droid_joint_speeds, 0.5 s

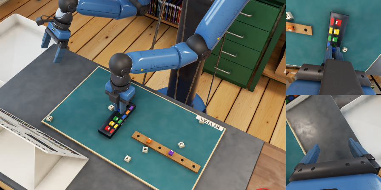R joints 30 -7 120 3 -85 170, 434 -406 96, 43 -18 -89, -34 -94 3, 94. L joints -30 21 84 0 -105 29, 500 -22 70, 0 0 -100, -1 -100 0, 14. Torso joints 725. Base. Camera 1120 386 1015, -58 -30 -76, -52 85 6

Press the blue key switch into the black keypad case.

[0.00, 0.00, 0.01, 0.00, 0.00, 0.00, 0.00, 0.00, 0.00, -0.02, 0.00, 0.03, 0.00, 1.00, 0.000, 0.000, 0.000, 0.000]
